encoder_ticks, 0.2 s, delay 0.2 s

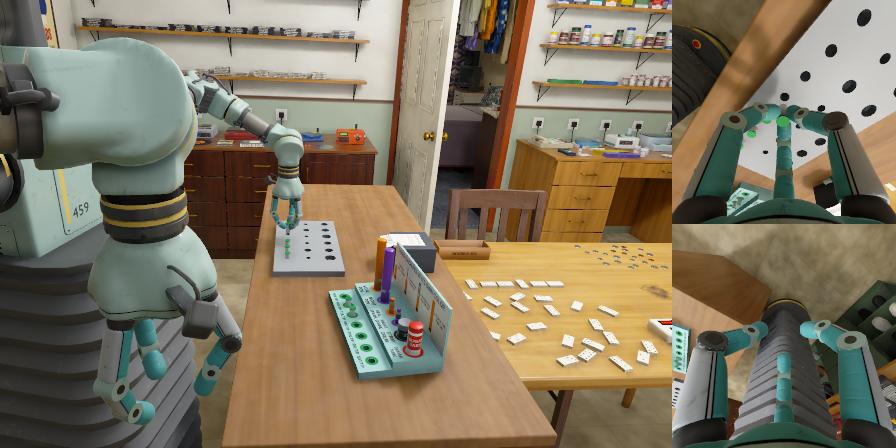R joints 134 61 -123 120 -103 104 1, 391 -320 303, 1 0 -100, -95 -32 -1, 43, tips 0 -29 147, 26 15 147, -25 15 146. L joints 63 101 -91 100 -110 72 66, 247 620 71, 0 0 -100, 5 100 0, 9, tips 0 11 146, 12 -6 146, -11 -6 146. Torso joints 478. Base. Camera 579 -617 592, -14 92 -37, 98 17 4
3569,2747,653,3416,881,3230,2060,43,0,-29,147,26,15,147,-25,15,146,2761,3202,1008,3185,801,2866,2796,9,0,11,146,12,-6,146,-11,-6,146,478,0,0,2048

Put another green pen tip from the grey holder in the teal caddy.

3568,2747,652,3415,881,3229,2059,43,0,-29,147,26,15,147,-25,15,146,2767,3189,1155,3293,721,3054,2825,0,0,7,144,4,-3,142,-4,-2,142,478,0,0,2048
